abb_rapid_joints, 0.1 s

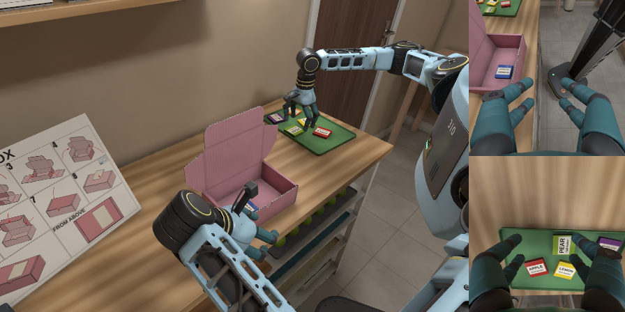R joints 57 73 -61 103 81 -90 57, 446 -373 89, -1 1 -100, 87 -49 -1, 73, tips 19 -45 131, 19 45 131, -19 45 131, -19 -45 131. L joints 39 53 -28 97 110 -105 10, 409 214 166, -33 -63 -70, -89 46 0, 40, tips 19 28 131, 19 -28 131, -19 -28 131, -19 28 131. Torso joints 752. Base. Camera 309 592 659, 30 -73 -61, -93 -38 1
T_ROB_R: MoveAbsJ [57.3,73.4,-60.9,103.4,81.3,-89.7,57.2], vmax, fine, tool0;
T_ROB_R: g_MoveTo 73.2;
T_ROB_R: Set_thumb [18.7,-44.7,130.8];
T_ROB_R: Set_index [18.6,44.6,131.3];
T_ROB_R: Set_middle [-18.6,44.7,131.1];
T_ROB_R: Set_ring [-18.6,-44.8,131.4];
T_ROB_L: MoveAbsJ [38.8,53.1,-28.3,96.8,110.2,-105.2,10.1], vmax, fine, tool0;
T_ROB_L: g_MoveTo 39.5;
T_ROB_L: Set_thumb [18.7,27.8,131.1];
T_ROB_L: Set_index [18.6,-27.9,131.0];
T_ROB_L: Set_middle [-18.6,-28.1,131.1];
T_ROB_L: Set_ring [-18.6,28.0,131.1];
Set_torso [752.4];
Set_base [0.0,0.0,0.0];

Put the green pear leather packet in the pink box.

T_ROB_R: MoveAbsJ [57.4,72.6,-60.4,93.0,80.5,-88.7,47.5], vmax, fine, tool0;
T_ROB_R: g_MoveTo 73.6;
T_ROB_R: Set_thumb [18.7,-44.9,130.8];
T_ROB_R: Set_index [18.6,44.9,131.3];
T_ROB_R: Set_ring [-18.6,-45.2,131.4];
T_ROB_L: g_MoveTo 39.9;
T_ROB_L: Set_index [18.6,-28.4,131.4];
T_ROB_L: Set_middle [-18.6,-28.4,131.2];
T_ROB_L: Set_ring [-18.6,28.4,131.0];
Set_base [0.1,0.1,0.0];
